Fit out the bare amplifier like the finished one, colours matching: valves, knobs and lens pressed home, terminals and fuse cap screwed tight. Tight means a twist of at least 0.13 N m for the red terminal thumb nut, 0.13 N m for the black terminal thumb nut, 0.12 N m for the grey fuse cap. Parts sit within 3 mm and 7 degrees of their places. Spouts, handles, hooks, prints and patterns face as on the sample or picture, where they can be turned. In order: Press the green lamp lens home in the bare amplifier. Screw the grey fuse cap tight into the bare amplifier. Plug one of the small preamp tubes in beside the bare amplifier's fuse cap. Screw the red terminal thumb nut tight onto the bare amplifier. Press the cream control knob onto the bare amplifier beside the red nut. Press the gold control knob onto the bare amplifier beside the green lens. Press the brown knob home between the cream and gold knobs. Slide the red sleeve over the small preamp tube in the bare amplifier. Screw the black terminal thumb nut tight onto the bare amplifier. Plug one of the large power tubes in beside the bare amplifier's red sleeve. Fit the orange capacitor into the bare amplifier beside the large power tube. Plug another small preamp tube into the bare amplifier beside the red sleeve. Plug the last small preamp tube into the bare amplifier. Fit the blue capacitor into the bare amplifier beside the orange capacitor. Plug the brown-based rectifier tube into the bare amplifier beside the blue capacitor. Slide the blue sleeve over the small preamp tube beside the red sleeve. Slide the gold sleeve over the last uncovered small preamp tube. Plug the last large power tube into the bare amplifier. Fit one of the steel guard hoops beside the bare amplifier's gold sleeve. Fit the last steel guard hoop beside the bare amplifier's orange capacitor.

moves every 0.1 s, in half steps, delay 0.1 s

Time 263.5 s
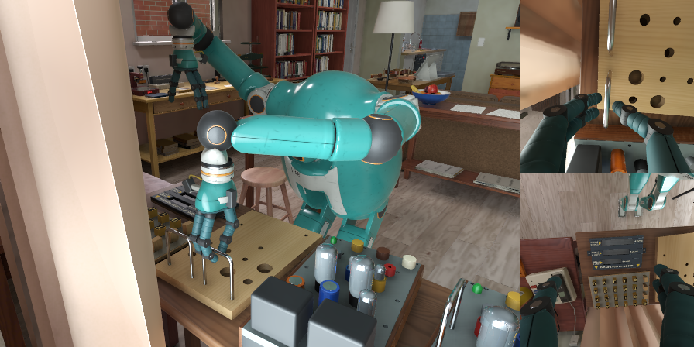C521 R444551531500600500575500433126t500425646i512574647m488574647e447508604 L477601408497600496561505579013t500514645i512486647m488482646e553548421

Lt500495500i500505500m500504500
Lt500495500i500505500m500504500
Lt500501500i500501500m500504501
Li500500499m500504500
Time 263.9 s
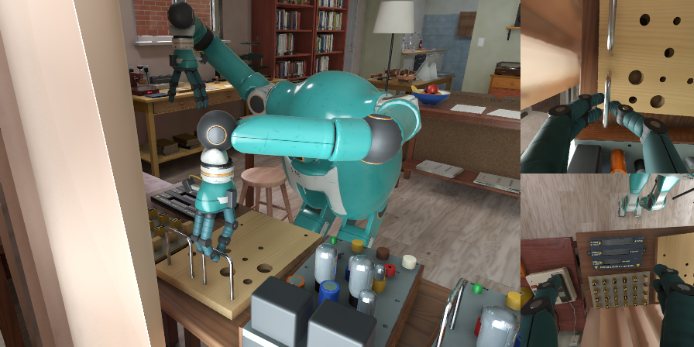C521 R444551531500600500575500433126t500425646i512574647m488574647e447508604 L477601408497600496561505579006t500510646i512489647m488486646e553548421

L500498500t500501499m500505500
L500490500m500506500
L500474500t500499500m500502500
L502450500500496500500t500487494i500510496m500508496
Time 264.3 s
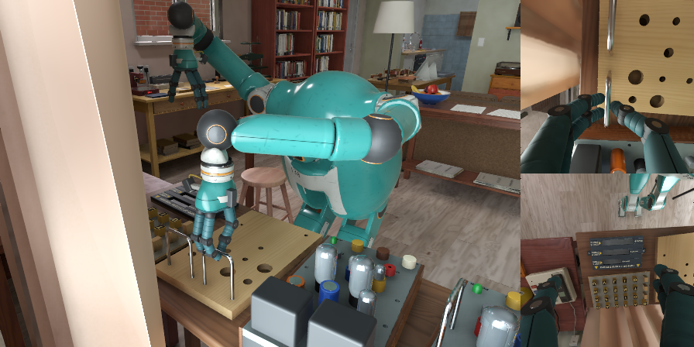C521 R444551531500600500575500433126t500425646i512574647m488574647e447508604 L477600408497600496561505579006t500513646i512489646m488490647e553547421

L506428499500490500500t500475486i500519491m500517490
L516410497500482500500t500468479i500526487m500524486
L527402492500476500500
L544406486500470500500t500471481
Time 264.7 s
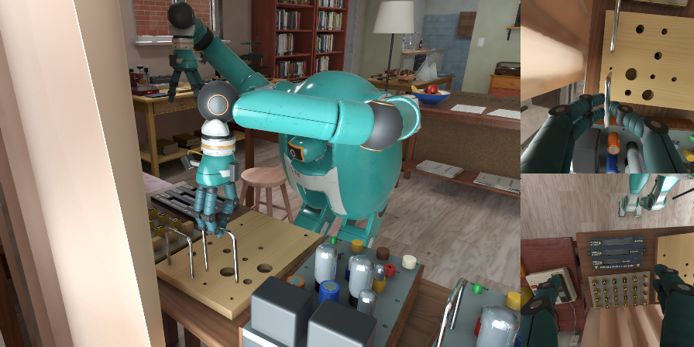C521 R444551531500600500575500433126t500425646i512574647m488574647e447508604 L479586408497600496555505583001t500509644i512491646m488491646e553541422

L557414482500466500500i500524487
Re500500502 L569426477500460500500e556448492
L580436475500456500500e568438494
L588450473500452500500e574452492
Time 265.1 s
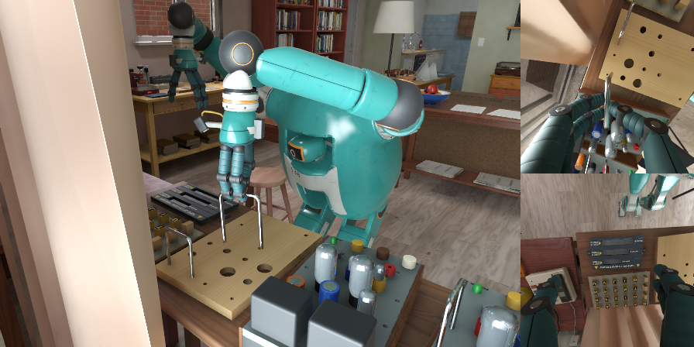C521 R444551531500600500575500433126t500425646i512574647m488574647e447508604 L493565403498600495528506596001t500509644i512491646m488491646e567527420

L592462472502450500500e578474491
L596470469502448500500e579474495
L597478467500446498500e580478499
L600486468500446498500e578488500
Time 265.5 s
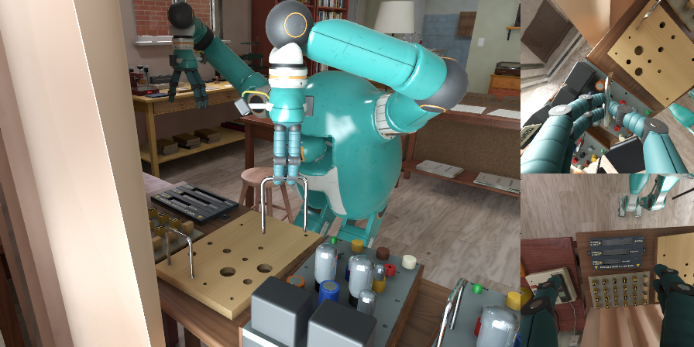C521 R444551531500600500575500433126t500425646i512574647m488574647e447508604 L511558397500600495495505600001t500509644i512491646m488491646e580522419

L602494468500446500500
L601504466500446500500
L597516467500446498500
L592534470500450498500
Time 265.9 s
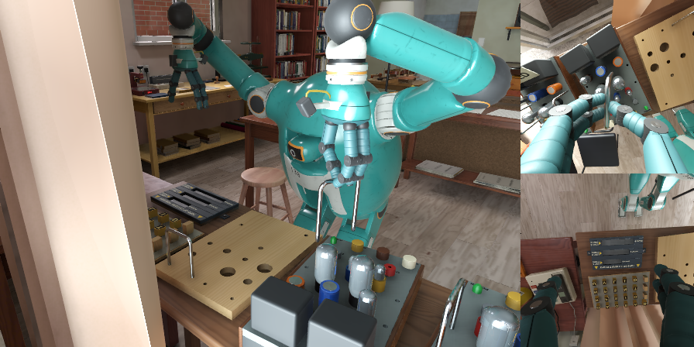C521 R444551531500600500575500433126t500425646i512574647m488574647e447508604 L536557389503600495450506587001t500509644i512491646m488491646e602522419

L582552474500454500500
L569572477500460500500
L553586480500468498500
L532588487500476498500t500472482i500525486
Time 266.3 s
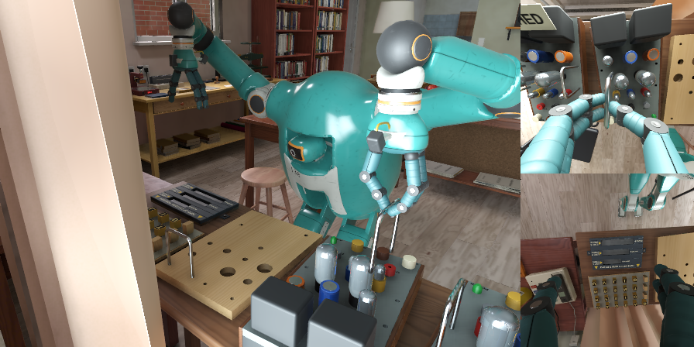C521 R444551531500600500575500433126t500425646i512574647m488574647e447508604 L551568384505600496427506568001t500509644i512491646m488491646e613526421

L517578492500484500500e519510504
L507556496500490500500e511508502
L502532500500494500500e504508499
L500514500e502504500
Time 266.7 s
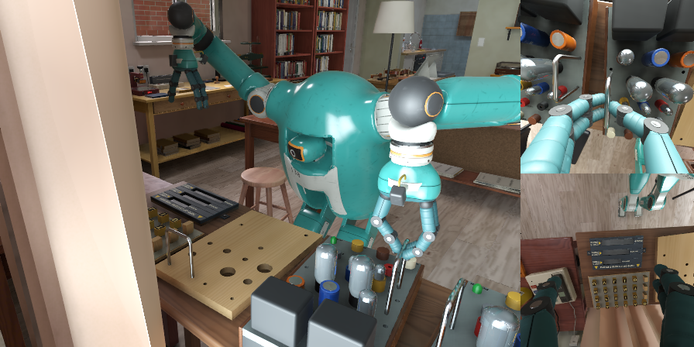C521 R444551531500600500575500433126t500425646i512574647m488574647e447508604 L556584382506600497418507557001t500509644i512491646m488491646e618530421

hold
hold
hold
L498496500493498508500
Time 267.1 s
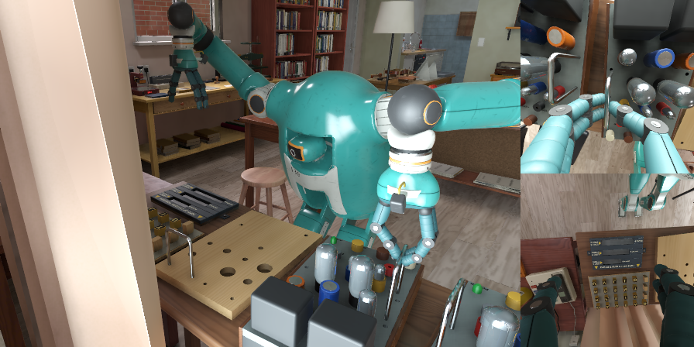C521 R444551531500600500575500433126t500425646i512574647m488574647e447508604 L556586382506600497417507556001t500509644i512491646m488491646e618530421

L498490502486496513500
L500488502483496516500
L500488502485498514500
L500494500490498508500
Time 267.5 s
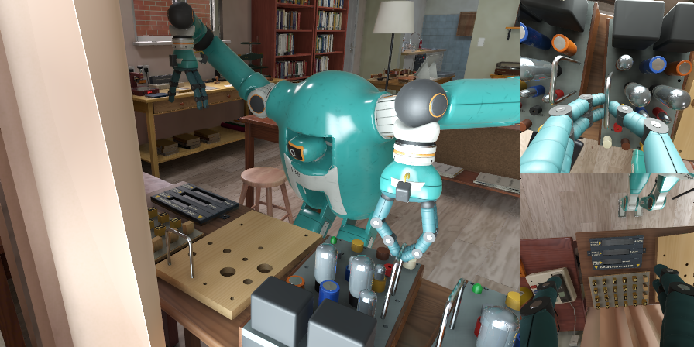C521 R444551531500600500575500433126t500425646i512574647m488574647e447508604 L556584382496599486416504553001t500509644i512491646m488491646e625530424

L498498500
hold
hold
L500498500502500500500
L499500496504502499500
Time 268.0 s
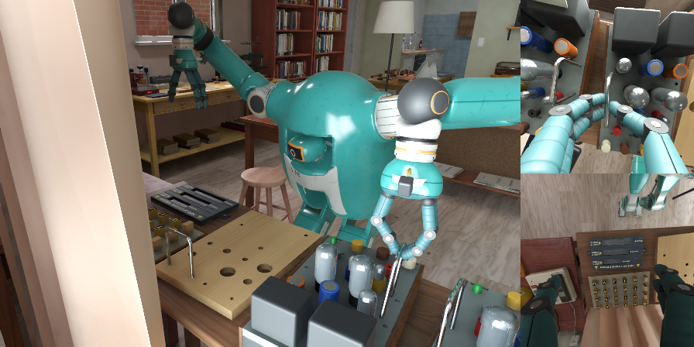C521 R444551531500600500575500433126t500425646i512574647m488574647e447508604 L556584382495599484415504553001t500509644i512491646m488491646e626530425

L499504494505502497500
L499508496505502497500t500472483i500526485m500524486
L500510498
L500510498
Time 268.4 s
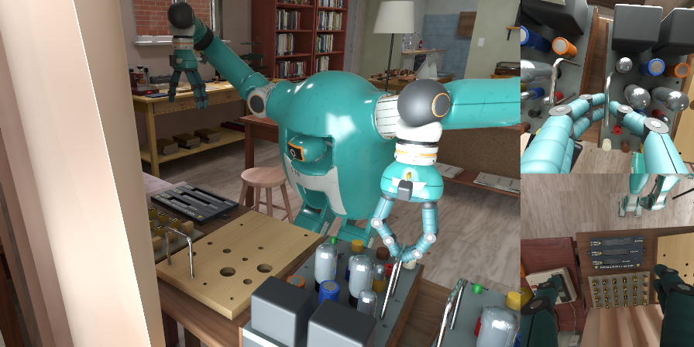C521 R444551531500600500575500433126t500425646i512574647m488574647e447508604 L555585381496599488416503554001t500509644i512491646m488491646e624530424

L500512500
L500512500
L502510500
L500510500
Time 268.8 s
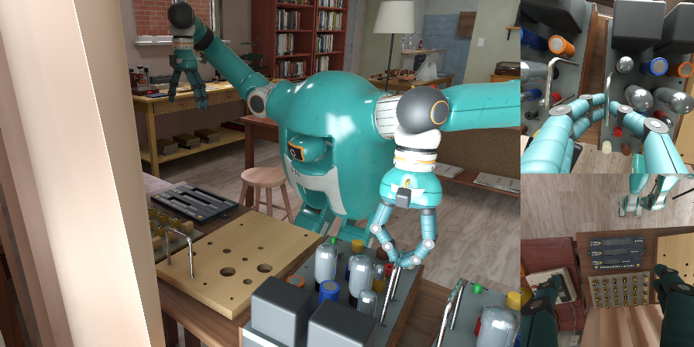C521 R444551531500600500575500433126t500425646i512574647m488574647e447508604 L555587381496599488416503554001t500509644i512491646m488491646e624531424

L500512500
L500514500
L500498500
hold
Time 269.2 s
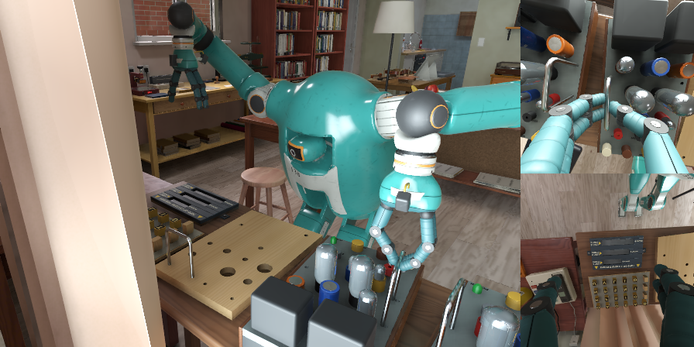C521 R444551531500600500575500433126t500425646i512574647m488574647e447508604 L555588381496599487416503554001t500509644i512491646m488492645e624531423

hold
hold
hold
hold
L502502500
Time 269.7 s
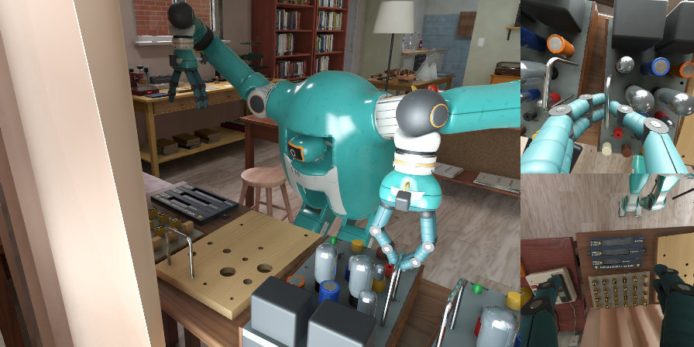C521 R444551531500600500575500433126t500425646i512574647m488574647e447508604 L555588381496599488416503554001t500509644i512491646m488492645e624531423

hold
L500506502
L500510500
L500514500
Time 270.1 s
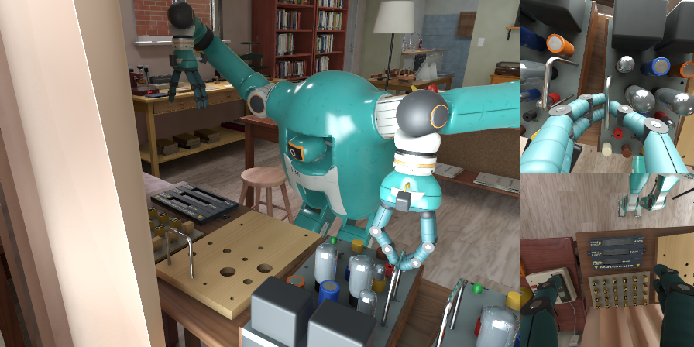C521 R444551531500600500575500433126t500425646i512574647m488574647e447508604 L555588381496599488416503554001t500509644i512491646m488492645e624531424

L500518500
L502522500
L502528500
L502500498t500471481i500524487m500523488
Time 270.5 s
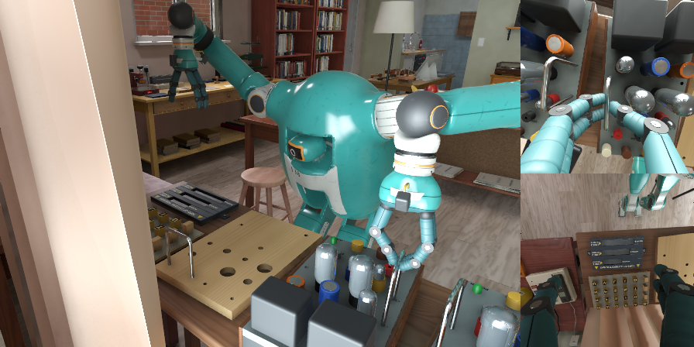C521 R444551531500600500575500433126t500425646i512574647m488574647e447508604 L555589381495599487416503554001t500509644i512491646m488492645e624531424

hold
hold
hold
hold
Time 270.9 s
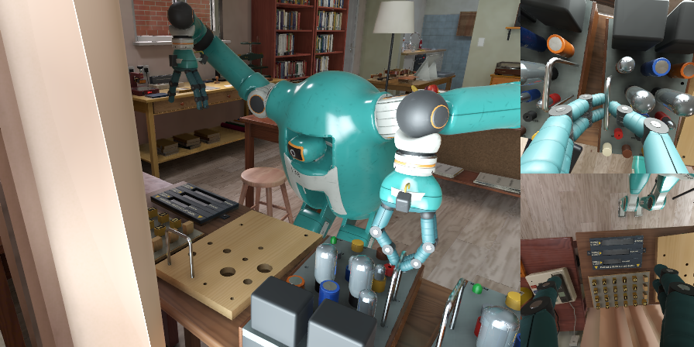C521 R444551531500600500575500433126t500425646i512574647m488574647e447508604 L555588381496599488416503554001t500509644i512491646m488491645e624531423

hold
L500504500
L500506502
L500508500
L500514500
L500518500
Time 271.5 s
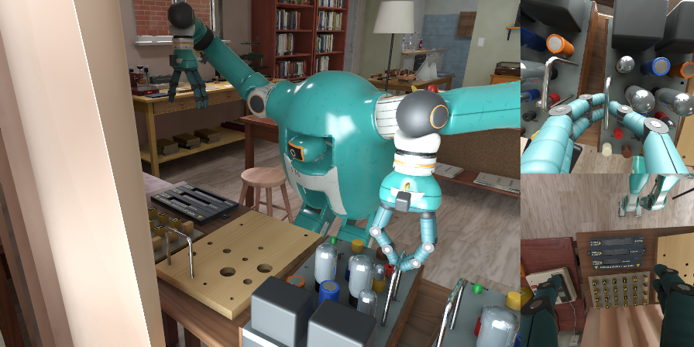C521 R444551531500600500575500433126t500425646i512574647m488574647e447508604 L555588381496599487416503554001t500509644i512491646m488491645e624531423

L502522500
L502526500
L502530500
L502534500
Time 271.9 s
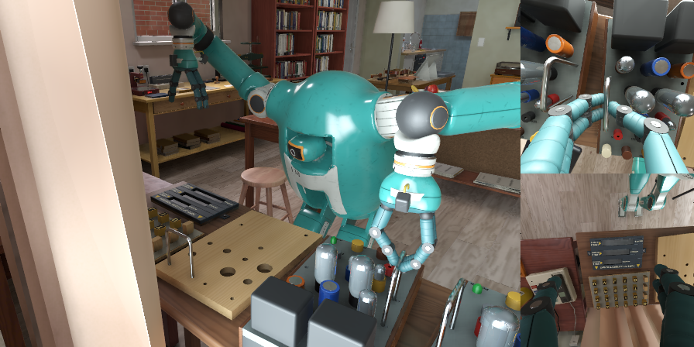C521 R444551531500600500575500433126t500425646i512574647m488574647e447508604 L555589381495599487416503554000t500507642i512489646m488491645e624532423

L499524496500500500500t500481488i500520489m500518490
L500510500i500516491
L500508502m500516491
L500510500t500511507i500495504m500495504
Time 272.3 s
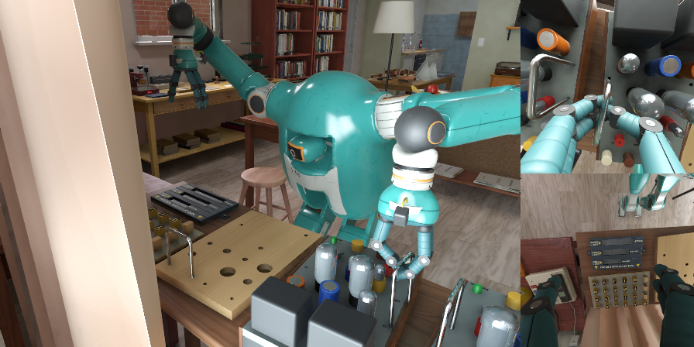C521 R444551531500600500575500433126t500425646i512574647m488574647e447508604 L555595381496599487416503554000t500497638i512498642m488498642e625533423

L500510498t500509507i500497504m500497504
Li500498503m500498503
Lt500502502i500503499m500503499
Lt500488494i500514493m500514493
